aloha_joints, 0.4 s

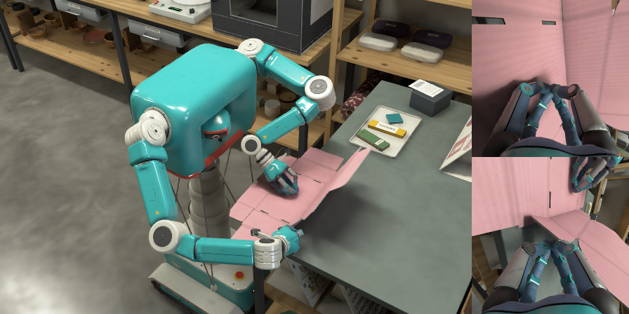R joints 44 40 -26 75 107 -82 -28, 513 -174 43, -10 85 -52, 67 44 59, 1, tips 0 -7 124, 6 0 124, 0 7 125, -7 0 124. L joints 91 13 -101 117 35 -102 -13, 398 8 16, 77 5 -63, 48 60 64, 0, tips 0 7 122, 9 0 121, 0 -4 119, -9 0 123. Torso joints 369. Base. Camera 1015 -1046 1206, -48 59 -65, 80 59 -6
[1.581, 0.230, -1.757, 2.037, 0.608, -1.776, -0.220, 0.00, 0.000, 0.007, 0.122, 0.009, 0.000, 0.121, 0.000, -0.004, 0.119, -0.009, 0.000, 0.123, 0.766, 0.695, -0.453, 1.305, 1.876, -1.433, -0.489, 0.01, 0.000, -0.007, 0.124, 0.006, 0.000, 0.124, 0.000, 0.007, 0.125, -0.007, 0.000, 0.124, 0.369, 0.000, 0.000, 0.000]

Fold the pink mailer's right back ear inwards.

[1.573, 0.227, -1.767, 2.028, 0.605, -1.766, -0.221, 0.00, 0.000, 0.003, 0.121, 0.008, 0.000, 0.121, 0.000, -0.007, 0.120, -0.004, 0.000, 0.121, 0.636, 0.834, -0.470, 1.755, 1.709, -1.186, -0.049, 0.00, 0.000, -0.001, 0.121, -0.003, 0.000, 0.120, 0.000, -0.002, 0.120, 0.002, 0.000, 0.120, 0.369, 0.000, 0.000, 0.000]
